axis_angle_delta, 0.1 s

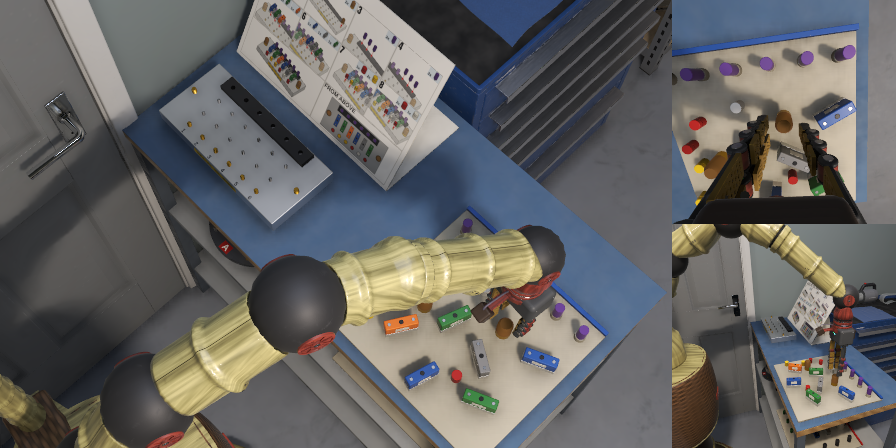R 686 -141 90, 0 0 -100, 1 -100 0, 39. Camera 185 -400 1658, 22 33 -92, 80 -60 -3

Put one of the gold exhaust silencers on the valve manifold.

position: -0.1 0.0 -0.9
